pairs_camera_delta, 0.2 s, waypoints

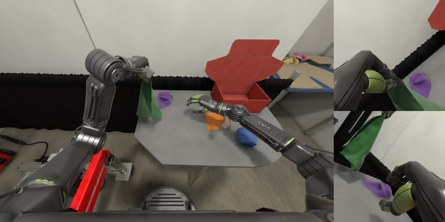R 143 -19 638, -59 21 78, -61 -75 -27, 44, tips 14 17 124, 21 76 125, 4 76 125, -13 77 122, -28 78 109. L -85 -144 484, 14 30 94, -24 93 -26, 0, tips 16 -38 126, 21 -52 126, 4 -51 127, -12 -47 121, -28 -49 109. Base. Head 0 48. Camera 1360, 0 -67 -74

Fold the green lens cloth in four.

R: position x=+0 y=+0 z=+0 rotation rx=+0.0 ry=+0.0 rz=+0.0 grip=+1 thumb thumb_x=+0 thumb_y=+0 thumb_z=+0 index index_x=+0 index_y=+0 index_z=+0 middle middle_x=+0 middle_y=+0 middle_z=+0 ring ring_x=+0 ring_y=-1 ring_z=+0 little little_x=+0 little_y=+0 little_z=+0 | L: position x=+0 y=-25 z=-13 rotation rx=+3.0 ry=-1.0 rz=-0.9 thumb thumb_x=+1 thumb_y=-22 thumb_z=-8 index index_x=-1 index_y=+11 index_z=-4 middle middle_x=+0 middle_y=+6 middle_z=-3 ring ring_x=+0 ring_y=-1 ring_z=+0 little little_x=+0 little_y=+0 little_z=+0 | base forward=+0 left=+0 turn_left=+0.0
